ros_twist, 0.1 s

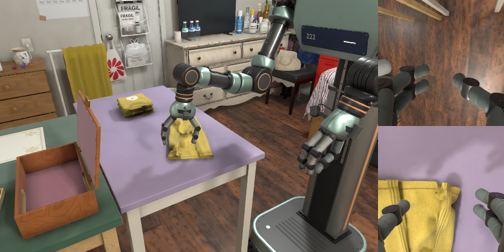R 576 -201 77, 16 2 -99, 94 -31 14, 87, tips 0 -51 147, 12 54 147, -12 52 147. L 435 231 172, 42 -10 -90, -91 2 -42, 31, tips 0 25 146, 12 -23 147, -12 -23 147. Base. Camera 941 551 563, -42 -78 -46, -87 49 -3

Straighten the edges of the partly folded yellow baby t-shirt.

right_twist: {linear: {x: -0.004, y: -0.005, z: -0.049}, angular: {x: -0.20, y: -0.09, z: -0.08}}
right_gripper: {position: 0.081}
right_thumb: {thumb_x: 0.000, thumb_y: 0.011, thumb_z: 0.002}
right_index: {index_x: 0.000, index_y: -0.016, index_z: -0.007}
right_middle: {middle_x: 0.000, middle_y: -0.009, middle_z: -0.007}
left_twist: {linear: {x: 0.000, y: 0.000, z: 0.000}, angular: {x: 0.00, y: 0.00, z: 0.00}}
left_gripper: {position: 0.031}
left_thumb: {thumb_x: 0.000, thumb_y: 0.000, thumb_z: 0.000}
left_index: {index_x: 0.000, index_y: 0.000, index_z: 0.000}
left_middle: {middle_x: 0.000, middle_y: 0.000, middle_z: 0.000}
cmd_vel: {linear: {x: 0.000, y: 0.000}, angular: {z: 0.00}}
